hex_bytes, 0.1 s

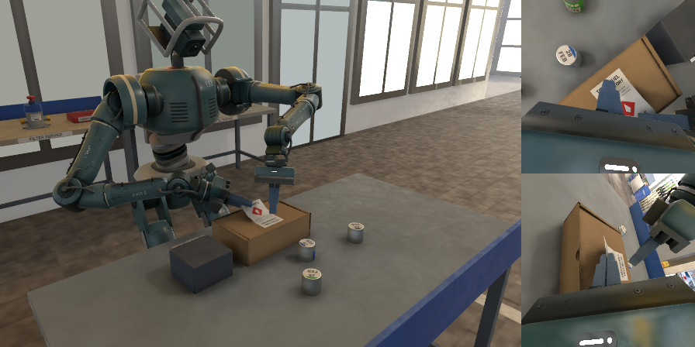R -38 487 1042, 93 35 10, 36 -84 -39, 0. L 36 478 986, -6 91 -41, -99 0 15, 0. Base. Camera 596, 0 35 94, 100 0 0

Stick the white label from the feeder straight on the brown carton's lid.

8027F8802800800800FFC800800800800800800FEF800800800
